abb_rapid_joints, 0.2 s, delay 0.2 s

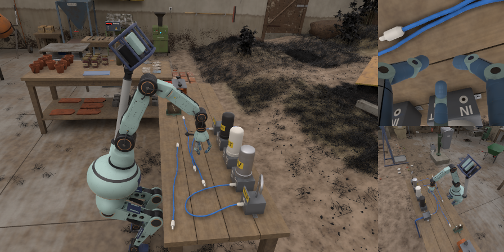R joints 3 5 111 -1 47 -44, 434 -29 88, 8 -2 -100, 75 66 5, 37, tips 0 -27 147, 23 13 147, -23 14 146. Torso joints 93. Base. Camera 155 -1310 1015, 13 86 -50, 99 -12 4
MoveAbsJ [3.3,4.6,110.7,-0.6,47.0,-43.7], vmax, fine, tool0;
g_MoveTo 37.3;
Set_thumb [0.0,-26.6,146.6];
Set_index [22.6,13.4,146.8];
Set_middle [-23.5,13.7,146.2];
Set_torso [92.5];
Set_base [0.0,0.0,0.0];

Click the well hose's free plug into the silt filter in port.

MoveAbsJ [18.0,5.1,112.3,4.2,45.9,-48.9], vmax, fine, tool0;
g_MoveTo 37.6;
Set_thumb [0.0,-26.7,146.6];
Set_index [22.7,13.5,146.8];
Set_middle [-23.3,13.8,146.2];
Set_base [0.1,0.0,0.0];
